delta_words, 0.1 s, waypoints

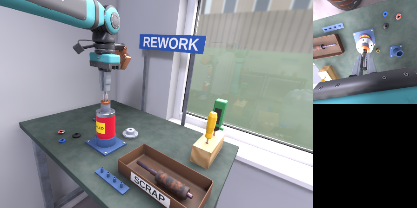R -176 147 570, 0 100 0, -81 0 58, 12. Camera 1168, 3 32 95, 100 -9 0

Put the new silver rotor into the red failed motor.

R down 46 near 1 tipnear 1 close 12
